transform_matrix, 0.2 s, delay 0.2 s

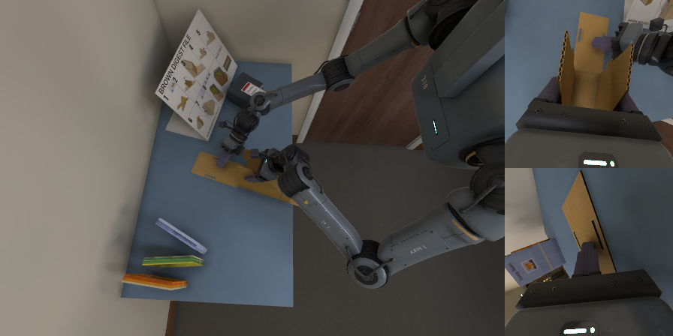R 655 9 836, 49 62 -61, -35 -50 -79, 0. L 524 66 954, 56 -16 -82, -29 -96 0, 76. Base. Camera 529 421 1828, 0 -38 -93, -100 -5 2
right matrix: 0.797 -0.348 0.493 0.655 -0.603 -0.497 0.624 0.009 0.028 -0.795 -0.606 0.836; gripper: 0.000
left matrix: 0.781 -0.286 0.556 0.524 -0.234 -0.958 -0.163 0.066 0.579 -0.003 -0.815 0.954; gripper: 0.076
base: 0.000 0.000 0.000

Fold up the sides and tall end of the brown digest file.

right matrix: 0.797 -0.356 0.488 0.652 -0.604 -0.504 0.617 0.008 0.026 -0.787 -0.617 0.830
left matrix: 0.689 -0.284 0.667 0.536 -0.204 -0.959 -0.197 0.063 0.695 0.000 -0.719 0.944; gripper: 0.087
